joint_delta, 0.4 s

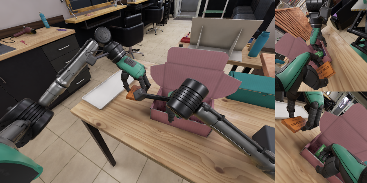R joints 57 15 -60 118 18 -106 61, 446 41 66, 0 0 -100, 99 11 0, 24, tips 15 27 124, 21 66 125, 4 66 125, -12 67 121, -28 69 109. L joints 54 45 -26 101 93 -97 -50, 481 192 113, 1 -1 -100, 0 100 -1, 44, tips 15 -14 124, 24 -73 125, 6 -72 125, -10 -43 56, -22 -41 51. Torso joints 202. Base. Head 22 33. Camera 159 33 436, 67 31 -67, 37 -93 -7

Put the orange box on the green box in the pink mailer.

R511531577550568471458535t500481500i500518500m500518500r500518500l500518500 L501499499501499500501485t500487499i500505499m500507498r500500500l500500500
